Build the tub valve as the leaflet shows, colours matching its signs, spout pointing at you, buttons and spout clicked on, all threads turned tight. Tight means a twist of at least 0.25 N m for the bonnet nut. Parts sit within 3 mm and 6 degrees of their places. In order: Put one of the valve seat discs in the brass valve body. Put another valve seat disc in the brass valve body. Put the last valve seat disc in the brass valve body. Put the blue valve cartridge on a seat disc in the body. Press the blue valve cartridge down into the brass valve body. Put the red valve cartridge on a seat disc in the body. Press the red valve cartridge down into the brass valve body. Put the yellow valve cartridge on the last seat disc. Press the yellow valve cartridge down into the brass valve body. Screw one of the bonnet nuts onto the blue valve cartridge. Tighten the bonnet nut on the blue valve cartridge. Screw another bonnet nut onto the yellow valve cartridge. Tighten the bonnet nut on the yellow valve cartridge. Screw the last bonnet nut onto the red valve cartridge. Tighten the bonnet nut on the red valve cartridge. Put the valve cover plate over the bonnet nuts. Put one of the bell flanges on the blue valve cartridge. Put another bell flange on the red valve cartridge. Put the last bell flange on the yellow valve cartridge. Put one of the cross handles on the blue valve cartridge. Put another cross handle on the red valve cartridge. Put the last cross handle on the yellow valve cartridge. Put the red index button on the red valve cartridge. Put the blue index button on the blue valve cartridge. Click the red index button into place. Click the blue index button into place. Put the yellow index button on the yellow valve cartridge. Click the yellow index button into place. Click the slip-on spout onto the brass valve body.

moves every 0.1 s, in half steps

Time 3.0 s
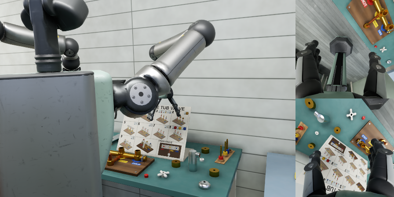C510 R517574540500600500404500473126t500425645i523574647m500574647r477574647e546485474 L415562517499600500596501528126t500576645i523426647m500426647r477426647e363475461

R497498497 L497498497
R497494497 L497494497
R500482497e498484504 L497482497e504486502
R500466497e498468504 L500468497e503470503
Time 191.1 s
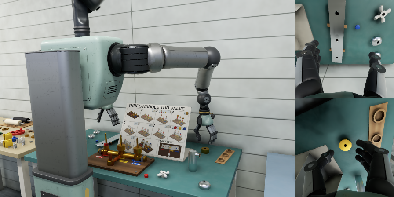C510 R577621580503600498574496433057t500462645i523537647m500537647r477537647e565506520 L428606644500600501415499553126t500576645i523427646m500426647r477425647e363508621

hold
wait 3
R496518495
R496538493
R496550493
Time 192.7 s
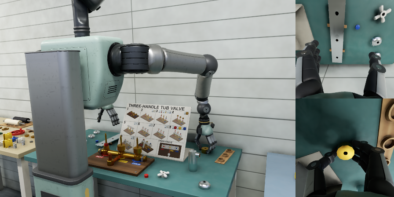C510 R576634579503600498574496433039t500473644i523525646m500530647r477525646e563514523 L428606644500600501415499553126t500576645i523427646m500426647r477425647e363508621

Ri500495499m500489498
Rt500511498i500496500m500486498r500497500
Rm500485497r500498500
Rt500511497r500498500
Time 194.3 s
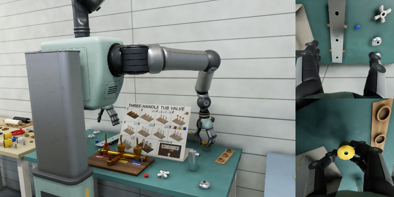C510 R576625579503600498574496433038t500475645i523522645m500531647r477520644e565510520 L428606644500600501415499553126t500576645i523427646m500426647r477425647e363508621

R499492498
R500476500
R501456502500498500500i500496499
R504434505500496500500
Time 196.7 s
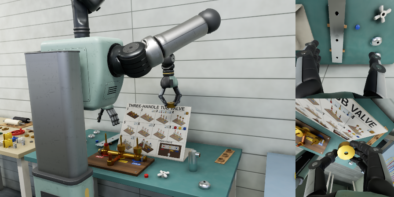C510 R524565568505600502598495519038t500475644i523522645m500531647r477519645e560469510 L428606644500600501415499553126t500576645i523427646m500426647r477425647e363508621

R391530502501470502500
R392534504500472500500
R395534507500472500500
R395536507500472503500
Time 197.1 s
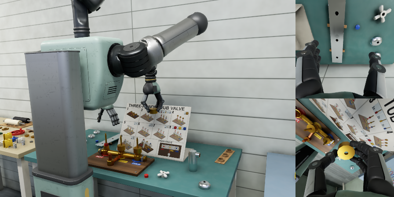C510 R501573570505600502591494540038t500475644i523522645m500531647r477519645e551469529 L428606644500600501415499553126t500576645i523427646m500426647r477425647e363508621

R396538505500472503500e439516585
R397538507501472502500e427518584
R397540507500472500500e420524582
R399540508500472500500e420530575
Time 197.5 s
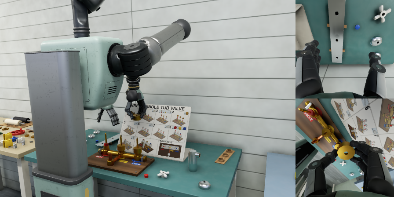C510 R478582572504600503581495558038t500475644i523522645m500531647r477519645e535473547 L427606644500600501415499553126t500576645i523427646m500426647r477425647e363508621

R399540508501472502500e419532568
R404540509501474502500e418534558
R410538506501474502500e420534548
R422534504501478502500e429530538
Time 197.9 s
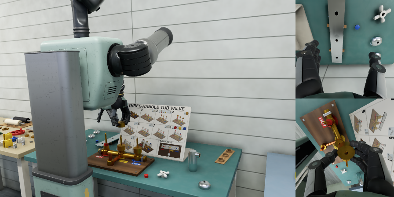C510 R457592574503600503567495574038t500475644i523522645m500530647r477519645e516481560 L427606644500600501415499553126t500576645i523427646m500426647r477425647e363508621

R437526504501482502500e441526527
R449522502500484500500e456534522
R459516501500488500500
R476510500
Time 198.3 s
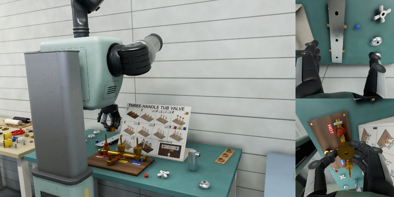C510 R445597575503600503558496581038t500475644i523522645m500530647r477519645e505487565 L427606644500600501415499553126t500576645i523427646m500426647r477425647e363508621

R493502498501498502500
hold
hold
hold
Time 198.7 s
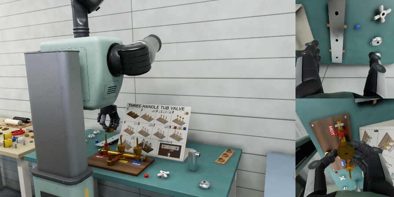C510 R444598575502600504557496582038t500475644i523522645m500530647r477519645e504487566 L427606644500600501415499553126t500576645i523427646m500426647r477425647e363508621

hold
hold
hold
R502498496
R505498496
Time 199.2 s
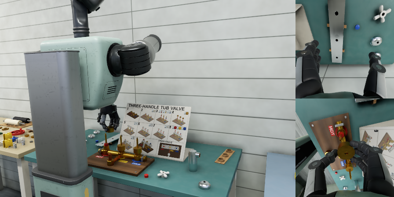C510 R444598575502600504557496582038t500475644i523522645m500530647r477519645e504487566 L427606644500600501415499553126t500576645i523427646m500426647r477425647e363508621

hold
hold
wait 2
Rt500511497m500484496r500500501
hold
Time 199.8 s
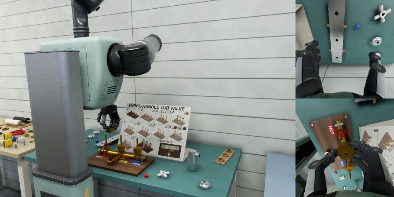C510 R444598575502600504557496582038t500475645i523522645m500530647r477519645e505487566 L427606644500600501415499553126t500576645i523427646m500426647r477425647e363508621

hold
R480500499499500498500
R464504502499500496500
R464516502
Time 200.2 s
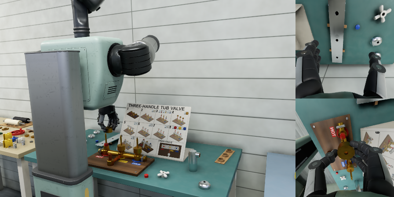C510 R440598576503600503557495582038t500475645i523522645m500530647r477520646e500488567 L428606644500600501415499553126t500576645i523427646m500426647r477425647e363508621

R474526501
R489528499t500510498i500497500m500485497
R499522498
R502512496i500498500
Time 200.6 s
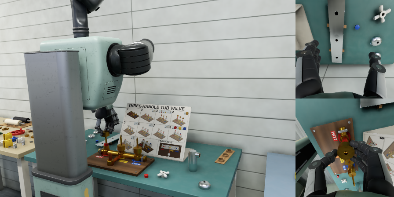C510 R437604576504600503557495582038t500474645i523522646m500530647r477520646e495492568 L427606644500600501415499553126t500576645i523427646m500426647r477425647e363508621

R502506496t500509497m500488497
R499506496t500508498i500499500m500489498r500501500
R500510497t500507498i500500499m500490498r500502500
R500512497t500506498
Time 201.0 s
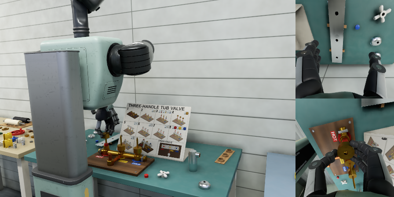C510 R437606576504600503557495582039t500474645i523522646m500530647r477520646e495494568 L427606644500600501415499553126t500576645i523427646m500426647r477425647e363508621

R502514499
R503520497t500507498i500499500m500487497e504532502
R502528496t500510497i500498499m500486496r500498499e510550502
R500532497t500512496i500497499m500485496r500497499e505544503
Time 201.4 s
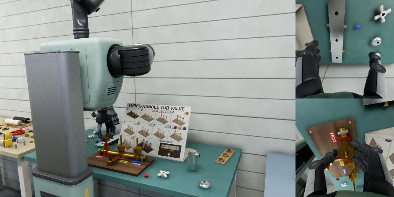C510 R437611576504600503557495582039t500474645i523522645m500530647r477521645e496500569 L427606644500600501415499553126t500576645i523427646m500426647r477425647e363509621

R500532497
R500528497t500513496i500497500m500485496r500498500
R502522496i500496500m500484496e503534500
R500512497e511530498
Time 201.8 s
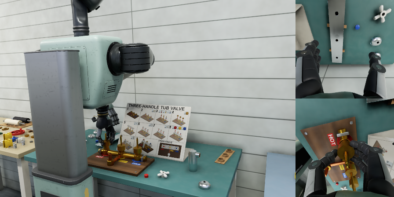C510 R437618576504600503557495582038t500474645i523522645m500530647r477519645e496507569 L427606644500600501415499553126t500576645i523427646m500426647r477425647e363508621

R503506497t500512497i500497499e511524498
R502502496t500511497m500486497
R502502496t500510497i500498499m500487497r500501500
hold
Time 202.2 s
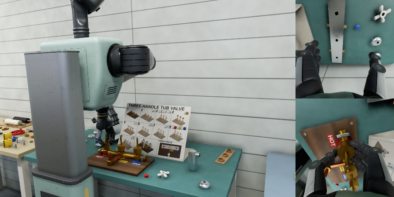C510 R437619576504600503557495582038t500474645i523521645m500530647r477519645e497510569 L427606644500600501415499553126t500576645i523427646m500426647r477425647e363508621

Rm500485496
Rt500509498
hold
R502500496500508500500t500510498r500499500
R500500497500544500500
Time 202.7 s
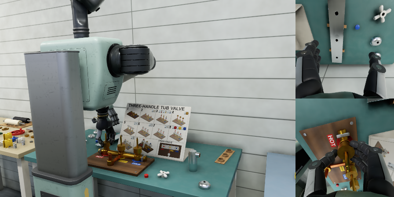C510 R437619576504600503559495581038t500474645i523521645m500530647r477520645e497510569 L427606644500600501415499553126t500576645i523427646m500426647r477425647e363509621

R500500497500582500500
R500500500500600500500
R500500500500606500500t500509497m500487497
R500500500502606499500i500499500
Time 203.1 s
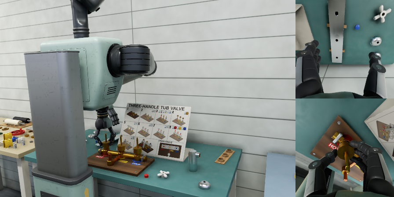C510 R436619576505600500596495526038t500474645i523521645m500530647r477519645e498516568 L427606644500600501415499553126t500576645i523427646m500426647r477425647e363509621

R501500502500606497500t500509498r500501500e499508498
R501500502500604497500m500486497e493498501
R503500503502602499500t500511498i500498500r500499500e498492501
R504500502502604499500t500511497r500499500
